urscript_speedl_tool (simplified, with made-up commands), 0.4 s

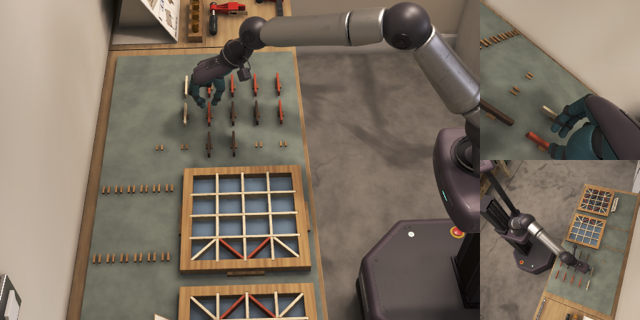R -102 1185 1189, -3 100 0, -100 -3 -3, 13, tips 15 33 125, 24 61 126, 6 61 126, -10 40 66, -22 39 60. Base. Camera 1254, -1 77 64, 100 2 0

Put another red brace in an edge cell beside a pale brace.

speedl(in_tool([0.002, -0.001, 0.060, 0.00, 0.00, 0.00]), a=5)
rq_move(220)
set_thumb([0.000, 0.000, 0.000])
set_index([0.000, 0.000, 0.000])
set_middle([0.000, 0.000, 0.000])
set_ring([0.000, 0.000, 0.000])
set_little([0.000, 0.000, 0.000])
set_base([0.000, 0.000, 0.000])
